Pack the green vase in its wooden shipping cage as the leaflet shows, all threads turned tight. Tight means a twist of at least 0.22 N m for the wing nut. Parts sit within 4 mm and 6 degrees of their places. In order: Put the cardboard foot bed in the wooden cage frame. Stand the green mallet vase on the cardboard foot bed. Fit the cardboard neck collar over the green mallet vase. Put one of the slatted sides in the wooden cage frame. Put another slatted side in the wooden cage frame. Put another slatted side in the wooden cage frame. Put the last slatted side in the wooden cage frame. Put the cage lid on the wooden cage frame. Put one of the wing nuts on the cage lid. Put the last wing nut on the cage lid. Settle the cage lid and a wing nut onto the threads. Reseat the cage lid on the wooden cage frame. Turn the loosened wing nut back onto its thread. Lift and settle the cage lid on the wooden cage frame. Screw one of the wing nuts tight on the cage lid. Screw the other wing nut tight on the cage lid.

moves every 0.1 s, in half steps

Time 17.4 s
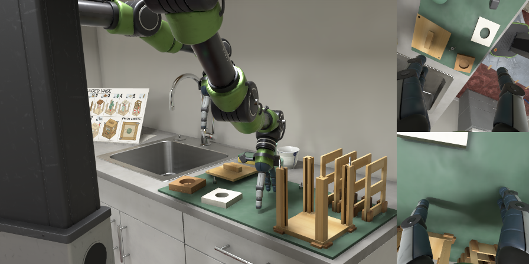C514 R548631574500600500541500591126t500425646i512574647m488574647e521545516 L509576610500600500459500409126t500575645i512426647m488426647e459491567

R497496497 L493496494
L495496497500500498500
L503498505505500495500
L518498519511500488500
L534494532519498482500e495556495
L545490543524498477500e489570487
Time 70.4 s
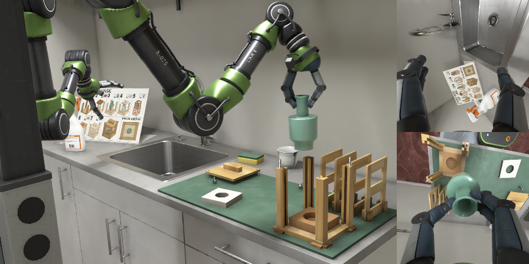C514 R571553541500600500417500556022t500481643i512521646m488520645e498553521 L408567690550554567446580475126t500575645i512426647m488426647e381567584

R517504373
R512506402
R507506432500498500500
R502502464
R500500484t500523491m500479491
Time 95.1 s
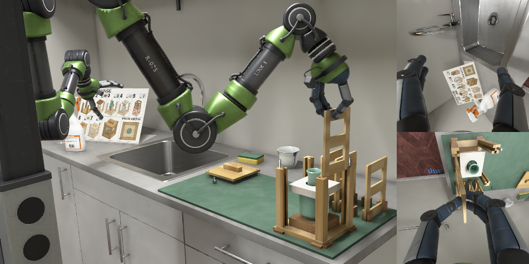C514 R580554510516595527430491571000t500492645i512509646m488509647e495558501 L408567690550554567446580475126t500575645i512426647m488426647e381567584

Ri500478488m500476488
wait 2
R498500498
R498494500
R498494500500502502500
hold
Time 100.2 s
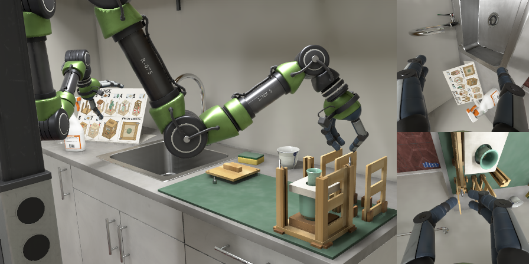C514 R593576519521592533430490571020t500481645i512518646m488518647e490560501 L408567690550554567446580475126t500575645i512426647m488426647e381567584

R606516584503502495500
R599538578504502493500
R589554570
R569554555502500492500
R548544540
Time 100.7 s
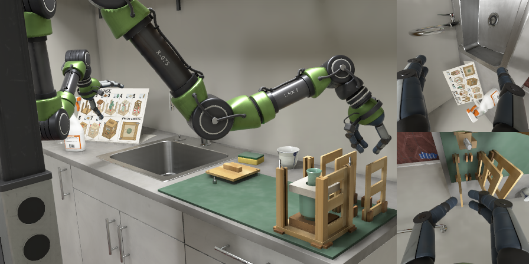C514 R613585534524591534430491571020t500481645i512518646m488518647e504552508 L408567690550554567446580475126t500575645i512426647m488426647e381567584

R527530525
R512514511
R502506502500502498500
R498500498
hold
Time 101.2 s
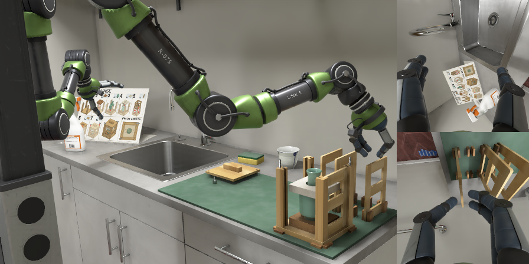C514 R616588537526590534431492572020t500481645i512518646m488518647e506550509 L408567690550554567446580475126t500575645i512426647m488426647e381567584

hold
R498512500
R498526500
R498544500
R498550500t500503500i500496500m500495500
R497542497t500504500i500495500m500494500
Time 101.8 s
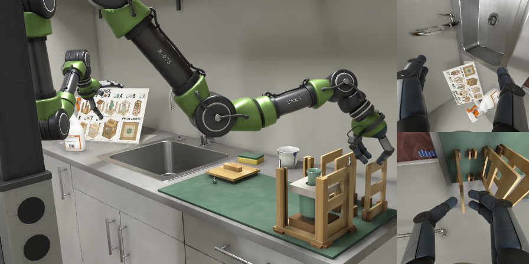C514 R616594537526590534431492572019t500481645i512518646m488517647e506551509 L408567690550554567446580475126t500575645i512426647m488426647e381567584

R497528497
Rt500504500i500495500m500494499
Rt500504500i500495500m500494499
Rt500504500i500495500m500495500
R498498500t500504500i500495500m500495500
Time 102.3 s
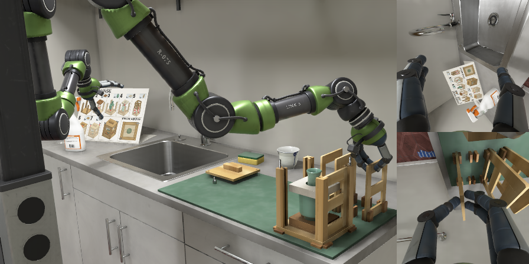C514 R616598537526590534431492572005t500487645i512510647m488509646e505551509 L408567690550554567446580475126t500575645i512426647m488426647e381567584

Rt500499500i500495500m500501500
Rt500501500i500497500m500499500
Rt500511495i500493496m500491496
Rt500522489i500485492m500483492
Rt500528483i500479488m500478488
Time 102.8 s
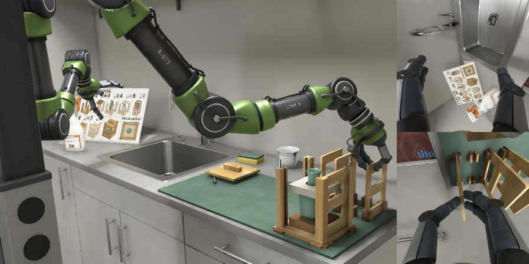C514 R616598537526590534431492572001t500489645i512507646m488507646e505551509 L408567690550554567446580475126t500575645i512426647m488426647e381567584

Rt500526484m500478488
R498492500t500525485
R498484500
R498462500
R498438500
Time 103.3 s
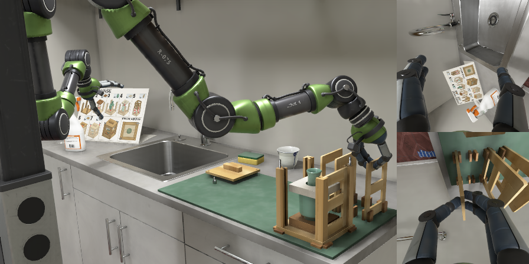C514 R616596537526590534431492572000t500490644i512507646m488507646e506551509 L408567690550554567446580475126t500575645i512426647m488426647e381567584

R498404498
R497380497
R494362499
R490356498
R476360497
